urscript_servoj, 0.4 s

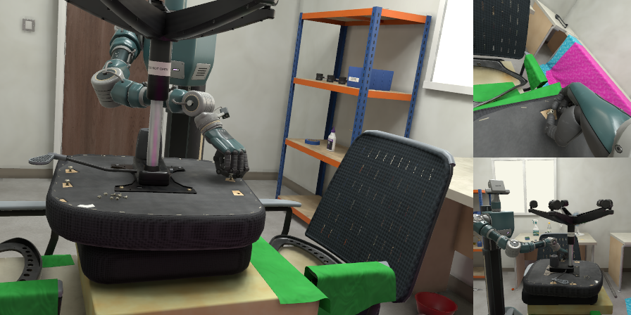R joints 58 -19 -87 68 51 -50 8, 374 408 819, 2 8 -100, 17 98 9, 4, tips 18 33 106, 18 58 109, 6 45 76, -10 41 68, -21 40 61. Torso joints 672. Camera 1526 889 1144, -91 -37 -21, -40 91 11
servoj([1.0181, -0.3398, -1.5133, 1.1905, 0.8938, -0.8671, 0.1436])
rq_move(245)
set_thumb([0.018, 0.033, 0.106])
set_index([0.018, 0.058, 0.109])
set_middle([0.006, 0.045, 0.076])
set_ring([-0.010, 0.041, 0.068])
set_little([-0.021, 0.040, 0.061])
set_torso([0.672])

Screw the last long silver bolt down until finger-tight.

servoj([1.0183, -0.3411, -1.5136, 1.1890, 0.8928, -0.8670, 0.1438])
rq_move(250)
set_thumb([0.007, 0.034, 0.106])
set_index([0.028, 0.057, 0.109])
set_little([-0.021, 0.040, 0.060])
